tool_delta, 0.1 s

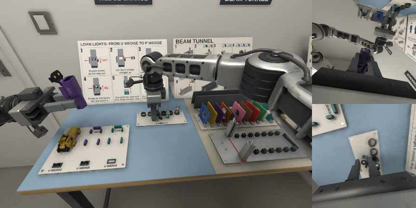R -10 354 413, 0 100 0, -8 0 100, 24. L -218 203 293, 99 -11 8, -8 0 100, 28. Base. Camera 396, 0 59 80, 100 0 0

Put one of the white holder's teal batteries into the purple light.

R500500500500500500490 L500500500500500500472 B500500500
